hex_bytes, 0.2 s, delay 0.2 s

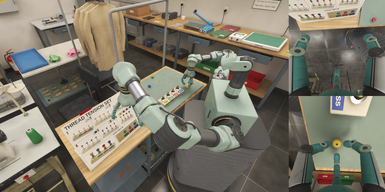R 372 809 1087, 0 100 0, -32 0 95, 40, tips 0 -28 146, 24 14 146, -24 14 146. L -82 539 486, 0 100 0, 33 0 94, 142, tips 0 82 147, 71 -41 147, -71 -41 147. Base. Camera 1664, -2 66 75, 100 3 0

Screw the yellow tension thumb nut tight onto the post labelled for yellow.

806803808800800800B80800800800800800800800800800800800800800800800000800800800800800800800800800800800800
